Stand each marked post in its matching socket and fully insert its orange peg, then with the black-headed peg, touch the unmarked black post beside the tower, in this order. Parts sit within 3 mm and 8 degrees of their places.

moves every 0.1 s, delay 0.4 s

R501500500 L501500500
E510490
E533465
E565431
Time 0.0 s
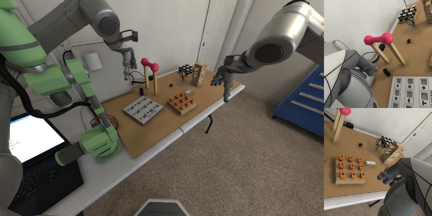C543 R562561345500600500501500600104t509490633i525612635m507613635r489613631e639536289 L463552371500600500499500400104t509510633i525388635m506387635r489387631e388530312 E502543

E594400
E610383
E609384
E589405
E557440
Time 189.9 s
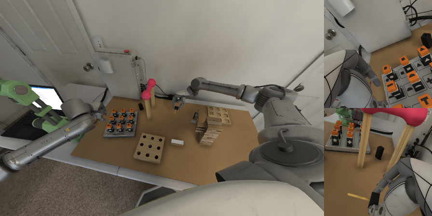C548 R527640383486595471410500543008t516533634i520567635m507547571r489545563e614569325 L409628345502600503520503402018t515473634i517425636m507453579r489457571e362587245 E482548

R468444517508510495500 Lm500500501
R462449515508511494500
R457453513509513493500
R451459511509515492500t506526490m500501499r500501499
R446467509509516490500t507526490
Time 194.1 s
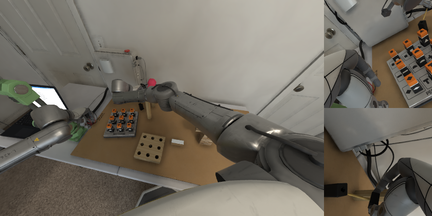C548 R465639398554584489519500598009t516533633i521567635m507549568r489547560e507573332 L398627333500600500510500400018t515473634i516425636m507453580r489457571e355578231 E482548

R507504498t514527490
R508503498t514527490
R507502498t514527490
Rt514527490
Rt514527490
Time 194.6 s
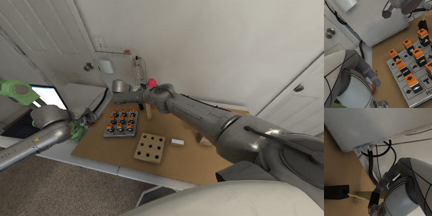C548 R465641399554584489519501598009t516533633i521567635m507549568r489547560e505574330 L398627333500600500510500400018t515473634i516425636m507453580r489457571e355578231 E482548

Rt514527490
R503499498t514527490
Rt514527490
Rt514527490
Rt514527490
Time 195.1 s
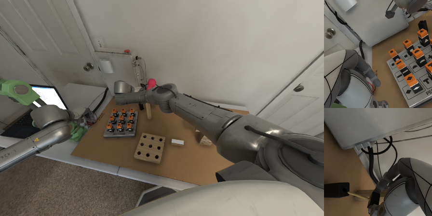C548 R467642399554584489519500598009t516533633i521567635m507549568r489547560e508575331 L398627333500600500510500400018t515473634i516425636m507453580r489457571e355578231 E482548

R502496499t514527490
R502489499t514527490
R501486499t514527490
R500489499t514527490
R495487500500500501500t514527490
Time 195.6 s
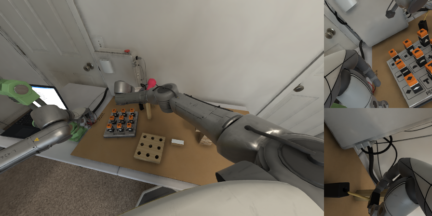C548 R467642399554584489519501598009t516533633i521567635m507549568r489547560e509575332 L398627333500600500510500400018t515473634i516425636m507453580r489457571e355578231 E482548

R488479501500498501500t514527490
R484470501501497502500t514527490
R483465501501497503500t514527490
R486459501500496504500t514527490e497475505
R488451501500494505500t514527490e507469511
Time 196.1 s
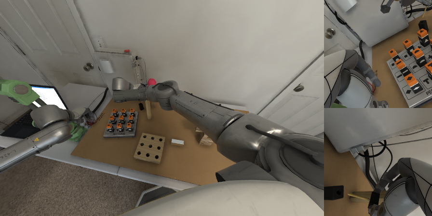C548 R465636400553584490519501598009t516533633i521567635m507549568r489547560e509572333 L398627333500600500510500400018t515473634i516425636m507453580r489457571e355578230 E482548

R495443501501492507500t514527490e523467519
R504437498500490509500t514527490e538467524
R518437496500489510500t514527490e555468525
R532441493499487512500t514527490e569472524
R545451490498485513500t514527490
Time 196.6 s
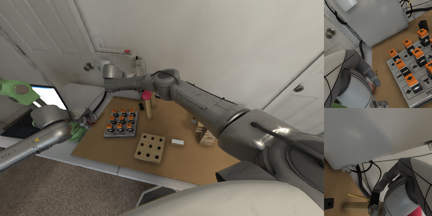C548 R456615401548588495510500600009t516533633i521567635m507549568r489547560e508560336 L398627333500600500510500400018t515473634i516425636m507453580r489457571e355578231 E482548

R555463488497484513500t514527490
R562478487496484513500t514527490
R566492486495483513500t514527490
R566507486494483512500t514527490e593509481
R564519486493482511500t514527490
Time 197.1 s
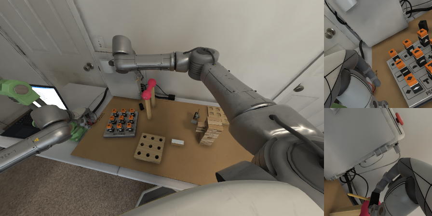C548 R469586399529596505485499599009t516533633i521567635m507549568r489547560e541545349 L398627333500600500509500400018t515473634i516425636m507453580r489457571e355578230 E482548

R559529486493482510500t514527490
R554538486494483510500t514527490
R549546486494484509500t514527490
R543552487493484508500t514527490
R537556487493485507500t514527490
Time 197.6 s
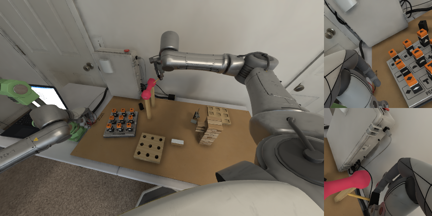C548 R500587392507600502454501589009t516533633i521567635m507549568r489547560e590547343 L397626333500600500509500400018t515473634i516425636m507453580r489457571e354577230 E482548

R531560487494486506500t514527490e522512479
R525562486495487505500t514527490
R519564485495487504500t514527490
R512563484495488504500t514527490
R505560485496490504500t514527490
